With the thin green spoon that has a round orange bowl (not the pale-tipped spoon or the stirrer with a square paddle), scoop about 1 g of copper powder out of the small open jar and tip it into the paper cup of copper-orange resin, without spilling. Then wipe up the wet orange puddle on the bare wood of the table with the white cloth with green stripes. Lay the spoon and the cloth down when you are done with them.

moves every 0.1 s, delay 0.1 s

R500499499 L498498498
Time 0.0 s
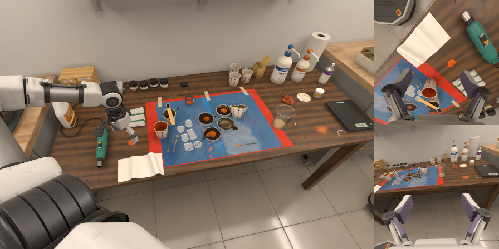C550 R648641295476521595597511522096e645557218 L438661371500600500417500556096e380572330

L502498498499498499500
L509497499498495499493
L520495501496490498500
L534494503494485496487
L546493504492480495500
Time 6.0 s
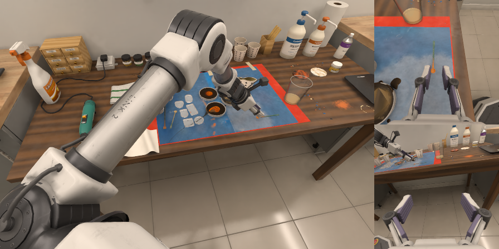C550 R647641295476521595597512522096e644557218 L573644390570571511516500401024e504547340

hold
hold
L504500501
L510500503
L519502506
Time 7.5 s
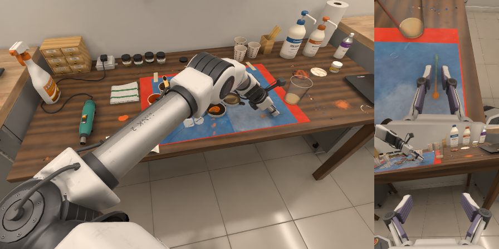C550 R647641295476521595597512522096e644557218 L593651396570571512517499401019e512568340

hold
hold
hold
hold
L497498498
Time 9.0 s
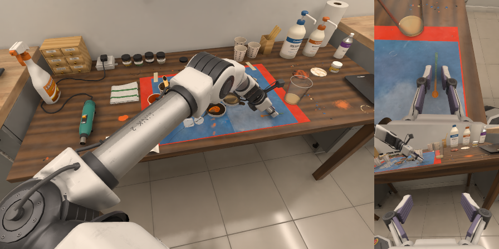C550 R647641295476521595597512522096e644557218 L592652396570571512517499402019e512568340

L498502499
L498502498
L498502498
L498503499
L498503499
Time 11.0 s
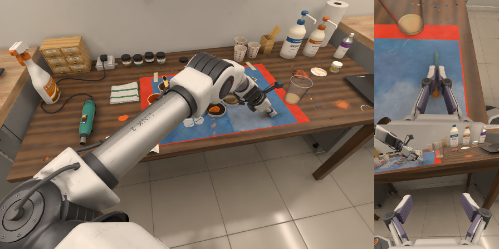C550 R647642295475521595597512522096e644557218 L590651396570571512517500402004e512565340

L469484491
L457486487500501500500
L447490484500501501500
L442495482500501501500
L438499481
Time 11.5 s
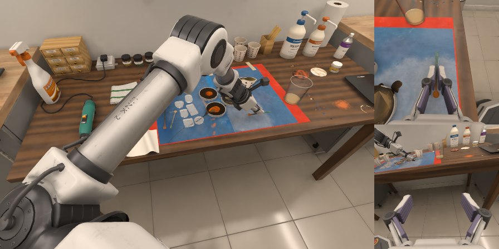C550 R647641295475521595597512523096e644557218 L569645390570570513517501401004e502545342

L437500481
L437500482499502500500
L438500482
L438501482
L439501481499501501500
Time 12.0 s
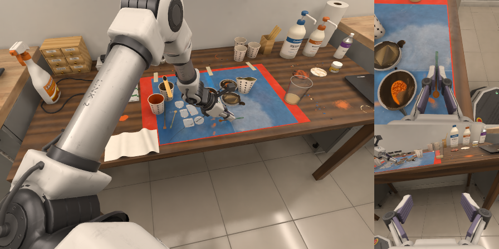C550 R647641295475521595597512523096e644557218 L538645381570570512516501401004e479535349

L439501482
L441502483500502501500
L444505484
L454509486
L465513489
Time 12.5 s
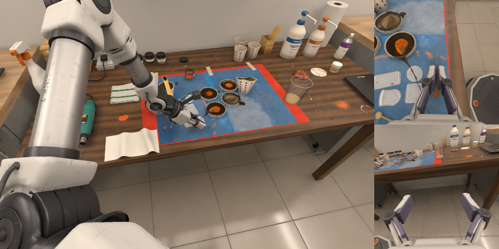C550 R648641295475521595597511523096e645557218 L510647373570570510514501401004e443536354

L478514493
L488514496
L495509497
L498505499
hold
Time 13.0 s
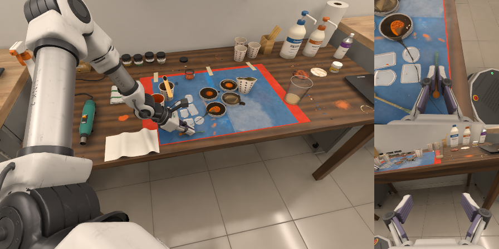C550 R648642295475521595597512523096e645557218 L503653371570571510514500401004e436541355

L499500499
hold
hold
hold
hold
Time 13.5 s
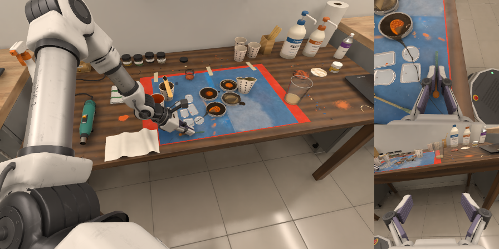C550 R648641295476521595597511522096e645557218 L503653371570571510514500401004e437542355

hold
L501499500
hold
hold
hold
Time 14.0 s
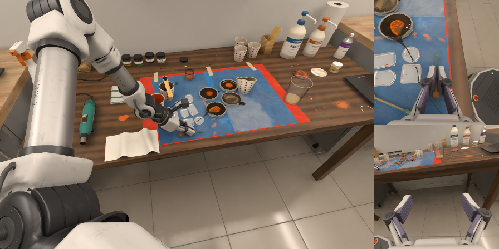C550 R648641295476521595597512522096e645557218 L504653371570571510514500401004e437541355

L499500499500500500512
hold
hold
hold
L499498499
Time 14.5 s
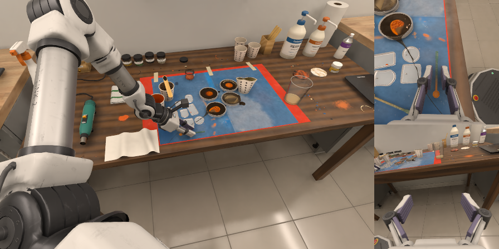C550 R648641295476521595597511522096e645557218 L504653371570571510514500401018e437541355

L499493499500501500500
L499487499501502500500
L500482502505506501500
L501479504509511502500
L505481507514518503500
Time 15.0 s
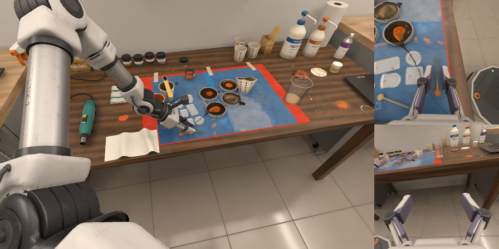C550 R648641295476521595597511522096e645557218 L504646372569571509505507400018e434537352

L509485509518523504500
L513489510521529505500
L514493508522531506505
L514495506522533507500
L513496505521533508506
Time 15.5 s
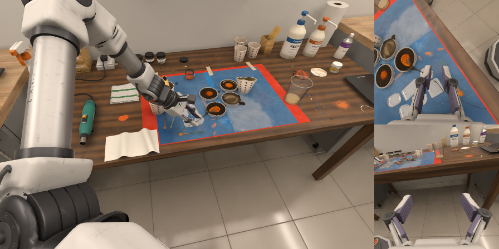C550 R648641295476521595597512522096e645557218 L510641377565576501455539419023e445531351

L511497505520534508500
L510498505519534509504
L510499506519534510500
L509499506518534510505
L508498506517535511500
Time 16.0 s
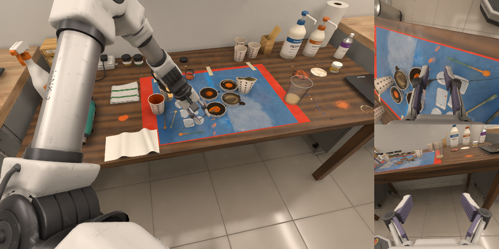C550 R648641295476521595597512522096e644557218 L516641380549587494414546477037e462528349

L506498508517534512505
L506498510516534513500
L506497511516534514505
L507495513516534515500
L507494515516534515504
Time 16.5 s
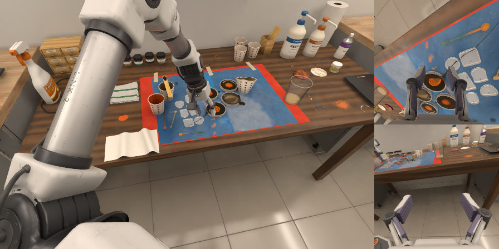C550 R648641295476521595597512522096e644557218 L520639386523597498413522544048e479526344

L506493518515533516500
L504492521516533516505
L498493527516532516500
L492495533516532516505
L485497538515532516500
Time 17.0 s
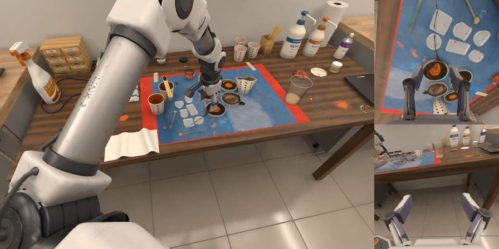C550 R647642295476521595597512522096e644557218 L521636398499598519453483586062e490528340

L481498543515533516505
L480499544515533516500
L480498545514533517504
L481496544514533518500
L483495542513533518500
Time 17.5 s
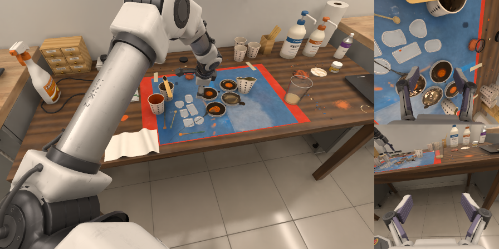C550 R647641295476521595597512522096e644557218 L512635421490588546517456588071e487534345

L485495539513533519500
L487495537512532520500
L488494536512532521500
L488495534511532522500
L489496531511531523500
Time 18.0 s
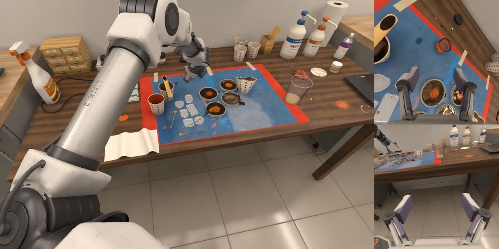C550 R647641295476521595597512522096e644557218 L506632441494574567577460550071e481541350

L490497528510530523500
L491500525509530524500
L491504521508527522500
L492511515507522518500
L494515510505515514500
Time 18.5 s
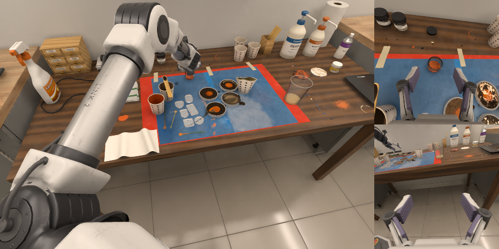C550 R647641295476521595597512522096e644557218 L503634453504562578600493501071e476548355

L495515505503509508500
L497513501
L498507499501501501500
L498503498
hold
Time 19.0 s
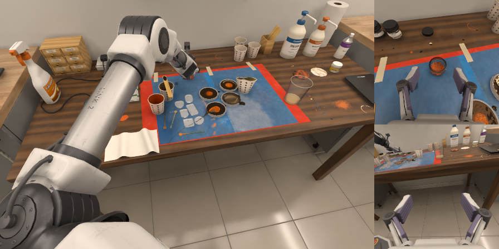C550 R647641295476521595597512522096e644557218 L502639454505560580600501493071e476554356

hold
hold
hold
hold
L498499498
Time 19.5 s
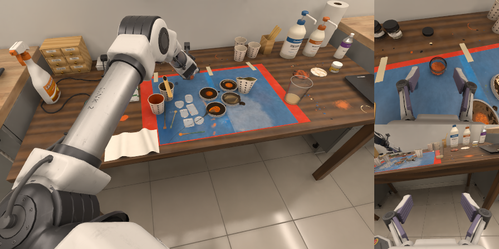C550 R647641295476521595597512522096e644557218 L502639454505560580600501493071e476554356

hold
hold
hold
L499503501
L500506503
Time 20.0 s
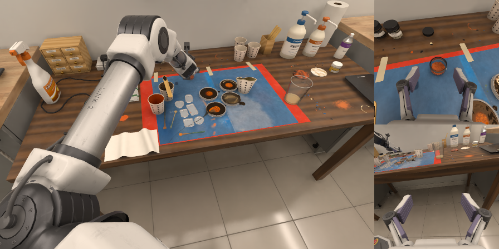C550 R647641295476521595597512522096e644557218 L502639455505560580600501493071e476554357

L502512507
L503516510
L502516512
L502514512
L501512512
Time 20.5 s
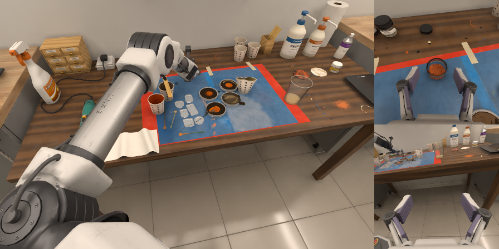C550 R647641295476521595597512522096e644557218 L504647460505561579600501493071e479566358

L500510511
L499506507
L499503504
hold
L499500498
